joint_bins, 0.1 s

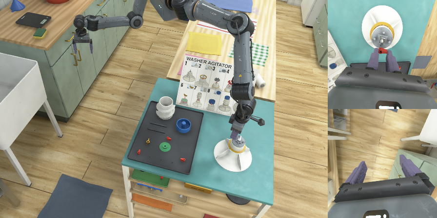R joints 15 -5 -1 87 18 -98 87, 529 -203 73, 8 13 -99, 97 -23 4, 94. L joints 63 117 -111 68 -50 27 -2, -15 812 175, 0 0 -100, 77 64 0, 24. Torso joints 570. Base. Camera 638 1391 1238, -28 -60 -75, -93 37 4

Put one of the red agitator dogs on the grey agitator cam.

128 128 128 128 128 128 128 255 128 128 128 127 128 129 129 43 128 128 128 128
